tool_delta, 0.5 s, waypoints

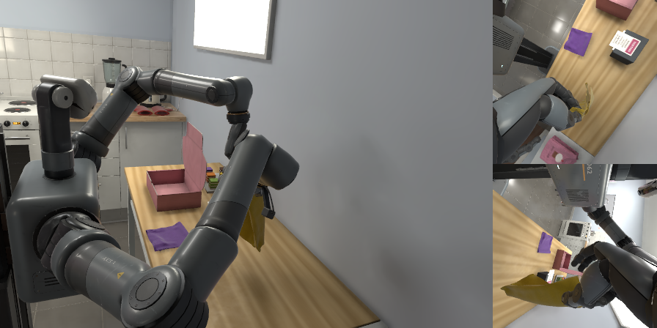R 24 355 838, 23 59 78, -96 0 28, 55, tips 16 11 123, 27 83 125, 6 83 125, -16 83 121. L 49 327 980, 72 70 1, 70 -72 5, 0, tips 17 -42 123, 24 -55 124, 6 -52 125, -13 -48 121. Base. Camera 1478, 3 32 95, 100 -9 0

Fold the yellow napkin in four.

R508504499506497505500t500500500i500500500m500500500r500500500 L505499511523508491500t504472486i499517492m500511494r500500500 B500500500
